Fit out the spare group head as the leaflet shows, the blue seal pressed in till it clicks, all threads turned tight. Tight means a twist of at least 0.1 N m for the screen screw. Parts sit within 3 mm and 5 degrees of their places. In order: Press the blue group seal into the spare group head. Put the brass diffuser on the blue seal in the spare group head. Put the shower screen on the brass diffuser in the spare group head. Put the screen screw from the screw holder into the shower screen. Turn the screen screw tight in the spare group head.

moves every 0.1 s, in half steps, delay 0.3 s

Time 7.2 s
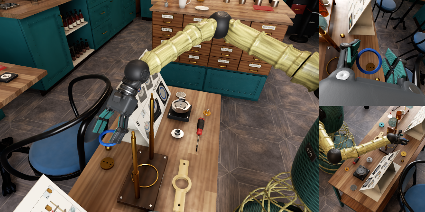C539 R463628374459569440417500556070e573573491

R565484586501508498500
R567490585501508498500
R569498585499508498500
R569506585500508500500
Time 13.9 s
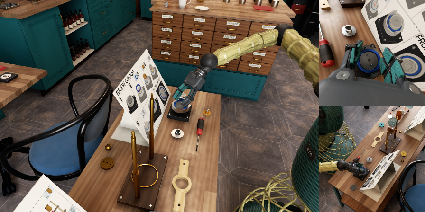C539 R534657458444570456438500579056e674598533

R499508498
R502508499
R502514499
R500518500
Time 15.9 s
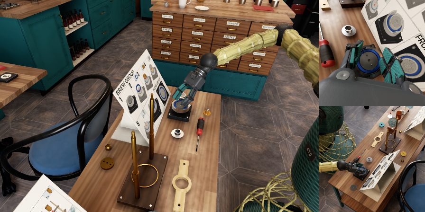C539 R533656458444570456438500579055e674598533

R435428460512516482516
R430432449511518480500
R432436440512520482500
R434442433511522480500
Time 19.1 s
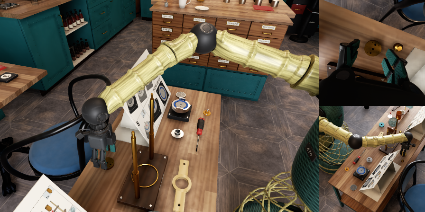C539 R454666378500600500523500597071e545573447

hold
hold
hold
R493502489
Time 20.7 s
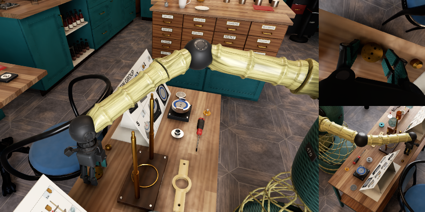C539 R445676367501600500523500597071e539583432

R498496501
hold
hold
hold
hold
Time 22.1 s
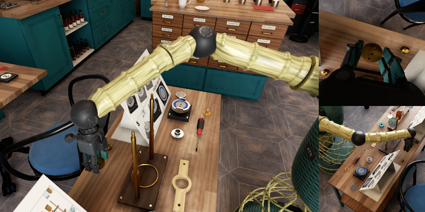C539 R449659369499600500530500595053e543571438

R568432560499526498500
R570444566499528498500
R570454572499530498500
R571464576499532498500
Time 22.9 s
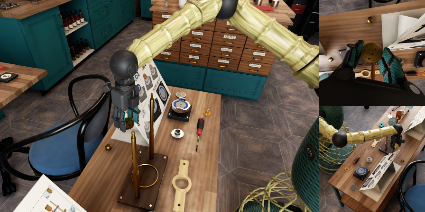C539 R477631393497600500565501576053e567545470

R567510587499534498500e571502570
R567518585499534498500e572504567
R566522583499534498500e572508565
R568530583499534498500e571514562
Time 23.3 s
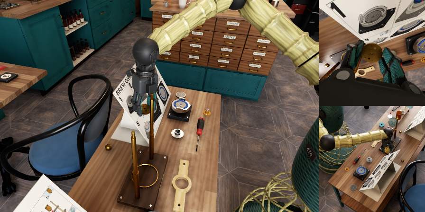C539 R493630412498600501582501557053e583541486

R568534583499534498500e572518559
R568538581499532498500e574524557
R564540576499530498500e573528555
R566546573499530498500e572534553
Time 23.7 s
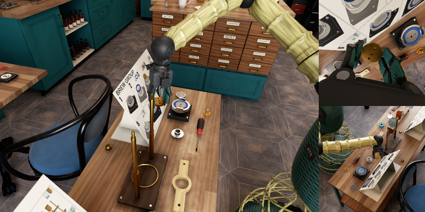C539 R507635430499600500594501534053e599543501

R565548569500528500500e574538550
R562548562500524500500
R555546549499518498500
R538538531499512498500
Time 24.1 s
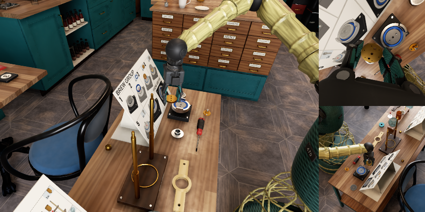C539 R522644447499600500599501511053e616550513

R519530518500508500500
R508516506502504499500
hold
hold
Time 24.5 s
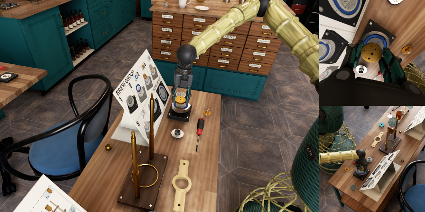C539 R534655458499600499600501497053e628558521

hold
hold
R500500500
R500502500
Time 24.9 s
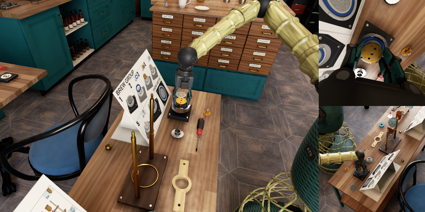C539 R535657459500600500600500495053e629558521

R502504501
R502506501
R502506501
R500508500500502500500
R499510498
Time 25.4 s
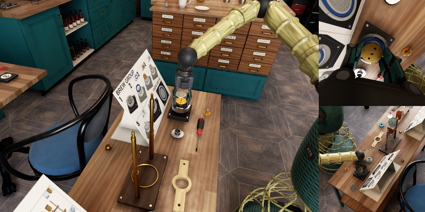C539 R535658459500600500600500495053e629559522

R499510498
R502510499
R502510499
R499510498
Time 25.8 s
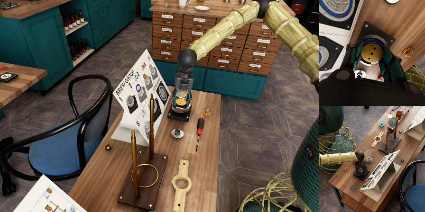C539 R535660459500600499600500494053e628559522

R499498498
hold
hold
hold
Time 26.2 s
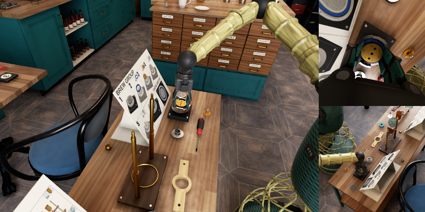C539 R535661459500600500600500494053e627559521

hold
hold
R500500500500500500510
R500500500500500500509
hold
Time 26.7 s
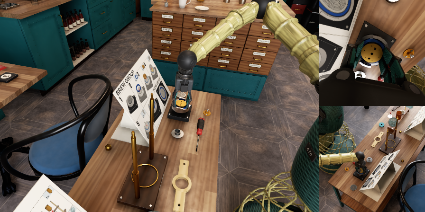C539 R535661459500600500600500494053e628560522

hold
R499496498
R499482498
R502468499500498500500
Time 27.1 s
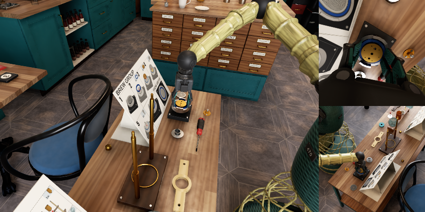C539 R535661459500600499600500494062e628560522

R506460507504494499500
R507458517510490499515
R510460528518484499500
R514462542523478500500
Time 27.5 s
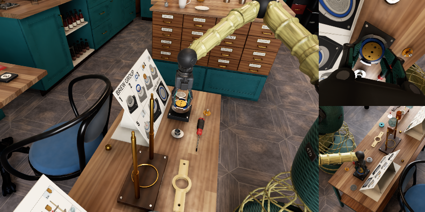C539 R535658459500600499600500495062e629559522

R516468550525476501500
R516476552528474503500
R514488552528474505500
R512496551529474507500
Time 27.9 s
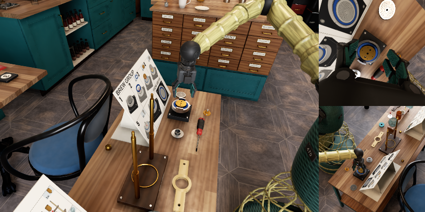C539 R537649466499599511600500507077e634555522

R512506551529474507500e530518512
R507512550527474507500
R506520546525474510500
R504526545526472512500
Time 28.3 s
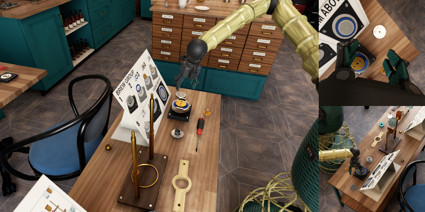C539 R540646477491595529596501526077e641555523

R503532541526472512500
R500538539524474512500
R497542536520476513500
R498544530518478514500
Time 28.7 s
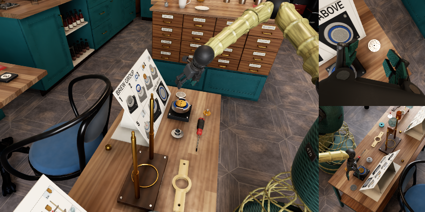C539 R542650488477587543589500546077e649561527

R497538519513482511500
R494528510508488508500
R495516504505494505500
R498506501
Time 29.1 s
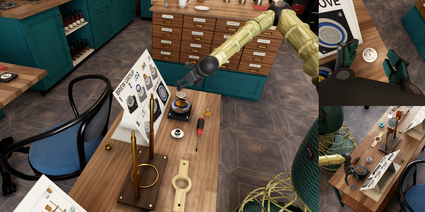C539 R541659496461577550579500561077e656571530

hold
hold
R494508508
R489518513
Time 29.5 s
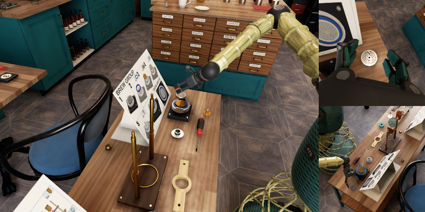C539 R540663497456574551576500565077e657574531

R491530511
R493538506
R497534503
R500526500
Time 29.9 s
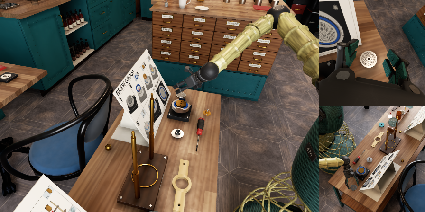C539 R539665499456574551576500565077e656574531

R501512498
hold
hold
hold
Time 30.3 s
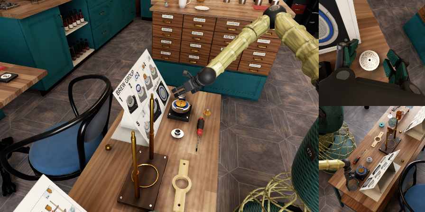C539 R538673500456574551576500565077e652574530

hold
hold
R500498500500500500472
hold
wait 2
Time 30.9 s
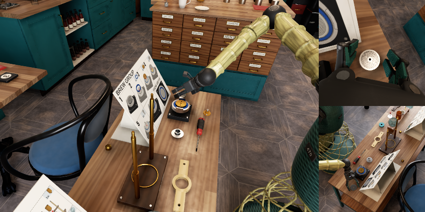C539 R538673500456574551576500565077e652574530

R501500498
hold
hold
hold
R500486500
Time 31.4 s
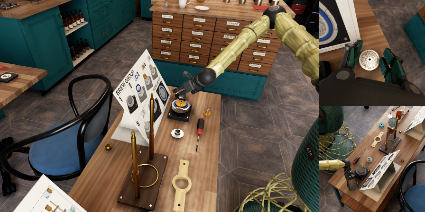C539 R538673500456574551576500565058e652574530

R499470498
R499452488500502500500
R495440474502506499500
R492432455502510499500
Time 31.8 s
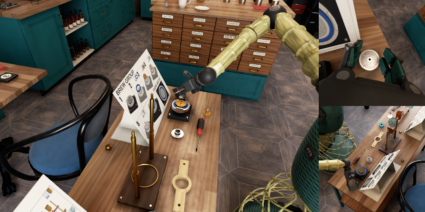C539 R538671500456574551576500565058e653574530

R491430436500514500500
R492434424500518500500
R490444418500522500500
R490464409500524500500
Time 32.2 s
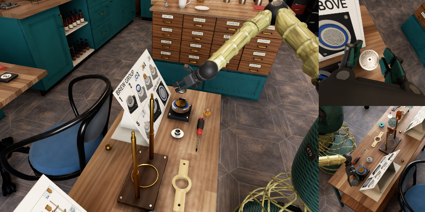C539 R537658493458573553579500561058e650569529

R491486405500524500500
R491508413499522498500
R493522427498518499500
R496526454498512501500
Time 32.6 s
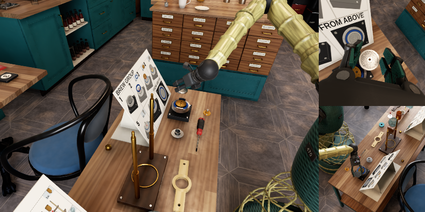C539 R536648475467573560588501548058e631553520

R499524473498508501500
R499516488
hold
hold
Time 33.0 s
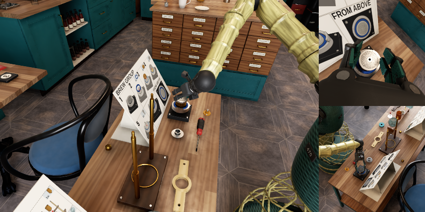C539 R535652462475573563593500537058e610548509

hold
hold
R502502501
R503506503
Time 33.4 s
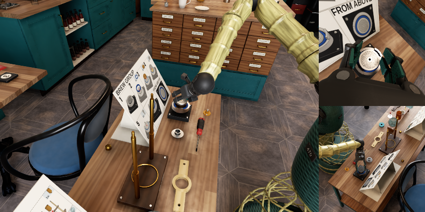C539 R534653461475574563593501536058e607548508

R502510501
R500512500
R500512500
R500510500
R499510498
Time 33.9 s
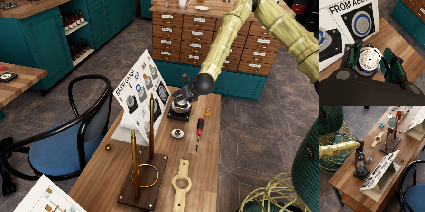C539 R535655461475574563593501536058e608549509

R499510498
R500510500
R500500500
hold
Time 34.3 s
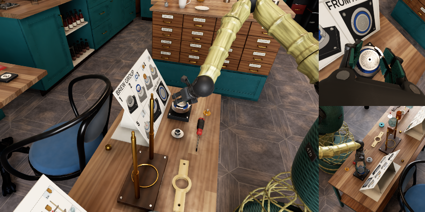C539 R535657461475574563593501536058e606550508

hold
hold
hold
hold
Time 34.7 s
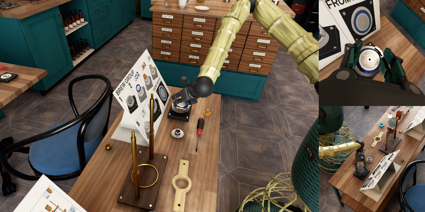C539 R535658462475574563593500536058e606550508

R502500499500500500510
hold
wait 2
R499496498
R499484498
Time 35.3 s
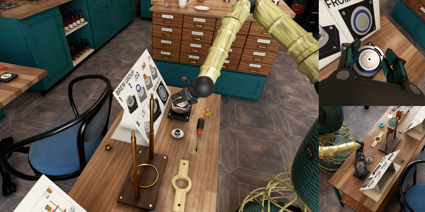C539 R535658462475574563593500536068e606550508

R502468499
R508454500495482497500
R518444499490462494463
R532448502487450491500
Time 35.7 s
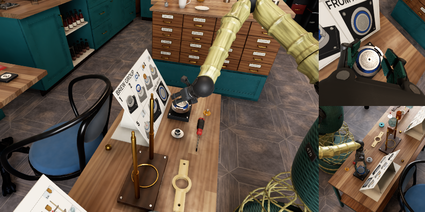C539 R535657461475574563593500536068e607550508

R540460502484444488500
R544472500486440485500
R548480499487438483500
R549488499488436480500
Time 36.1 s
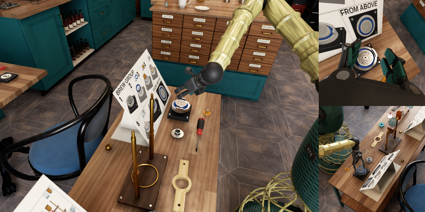C539 R539646462465579551582500557057e626549517

R549498499490434478500e618616538
R550506501492434477500e596614526
R550514501495434474500e571596516
R549520499499434473500e544584509
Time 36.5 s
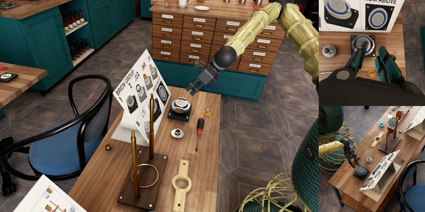C539 R549641461458588523547499588031e658565529

R548530499503432472500e524558504
R546536502505430474500e510524499
R542542503510430475500
R540546502512432474500
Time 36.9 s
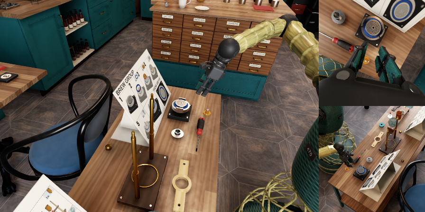C539 R559644461468595500498500600031e674588533

R534552501515436477500
R526550503514446482500
R517542502511460487500
R508532500508472492500
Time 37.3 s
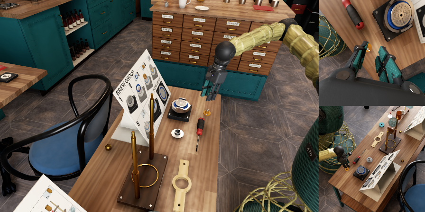C539 R569653461489599494448500585031e674590533

R502516499
R500504500
R500498500500500500500
hold
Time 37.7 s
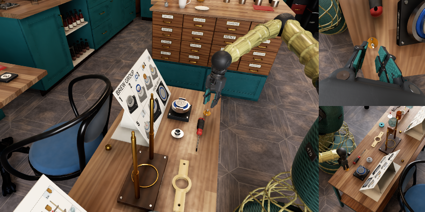C539 R573662462500600500423500564031e668584532

hold
hold
R500502500500500500492
R500512500
R502522499
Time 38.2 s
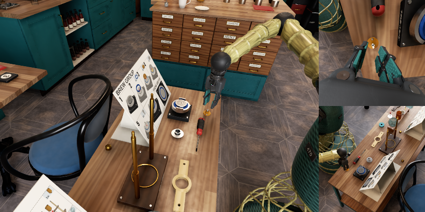C539 R573663462500600500422500563031e668583532

R502528499
R502532499
R500528500
R500520500
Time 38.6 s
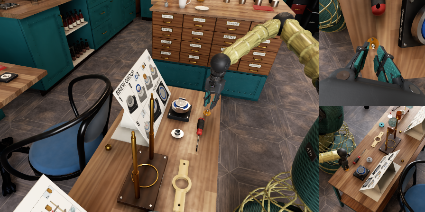C539 R573665462500600500422500563023e667583532

R499510498
hold
hold
R500498500500500500476
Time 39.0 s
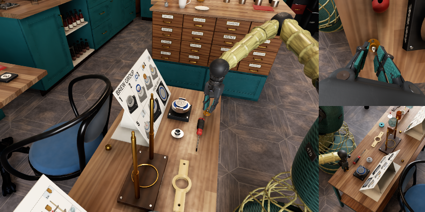C539 R573671462500600500422500563023e665583532

hold
hold
hold
hold
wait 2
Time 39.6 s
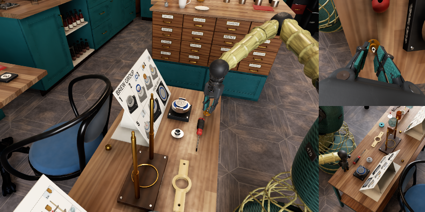C539 R573672462500600500422500563023e665583532

hold
hold
hold
R499484498
